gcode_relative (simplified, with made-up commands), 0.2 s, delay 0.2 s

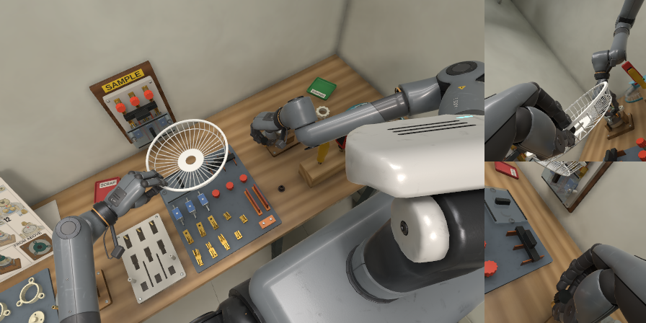R 526 -132 115, 0 -1 -100, 90 43 0, 16, tips 16 30 123, 25 62 124, 6 63 124, -13 42 57. L 491 209 230, 24 -64 -73, -25 68 -69, 0, tips 17 -42 123, 24 -54 124, 6 -51 124, -14 -43 57. Base. Camera 58 140 928, 47 -18 -87, -50 -86 -9

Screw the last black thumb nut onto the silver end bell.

T1 G91 G1 X16.7 Y-11.1 Z10.2 A0.4 B0.3 C6.6 S1.6
T2 G91 G1 X0.0 Y0.0 Z0.0 A0.0 B0.0 C0.0 S0.6
